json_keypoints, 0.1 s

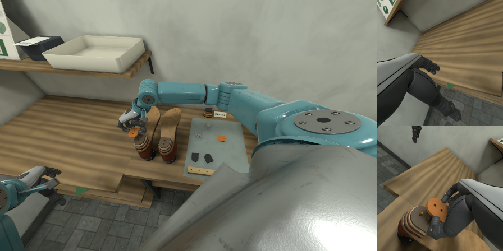R 518 -105 188, -8 7 -100, 77 64 -2, 23, tips 17 21 107, 17 72 107, 6 45 63. L 482 184 187, 0 0 -100, -100 0 0, 96, tips 15 12 123, 21 -106 124, 4 -106 125. Base. Head -42 49. Camera 109 -52 629, 48 -44 -76, -67 -74 0
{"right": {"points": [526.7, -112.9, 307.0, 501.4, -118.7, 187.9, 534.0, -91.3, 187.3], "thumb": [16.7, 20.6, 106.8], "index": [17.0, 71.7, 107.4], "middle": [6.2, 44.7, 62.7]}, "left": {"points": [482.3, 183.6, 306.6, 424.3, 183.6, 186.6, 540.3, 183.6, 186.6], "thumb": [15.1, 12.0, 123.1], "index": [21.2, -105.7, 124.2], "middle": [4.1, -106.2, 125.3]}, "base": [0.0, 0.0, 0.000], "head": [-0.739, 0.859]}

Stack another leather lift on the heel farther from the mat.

{"right": {"points": [513.5, -115.6, 303.0, 493.9, -116.7, 183.8, 514.9, -98.8, 183.4], "thumb": [17.3, 30.3, 103.9], "index": [18.8, 61.9, 103.9], "middle": [6.2, 44.8, 62.6]}, "left": {"points": [482.2, 183.5, 306.6, 424.3, 183.5, 186.6, 540.3, 183.5, 186.6]}, "head": [-0.737, 0.859]}
